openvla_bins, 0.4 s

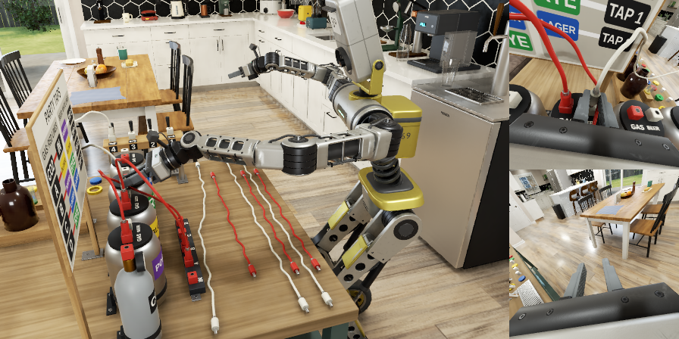R -95 -424 1834, -80 14 58, 49 -39 78, 30. L -346 31 1107, -88 47 3, -19 -43 88, 16. Base. Camera 1535, -2 -89 -45

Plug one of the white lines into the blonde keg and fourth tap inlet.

128 128 128 128 128 128 70 129 142 135 127 130 126 1 128 128 128
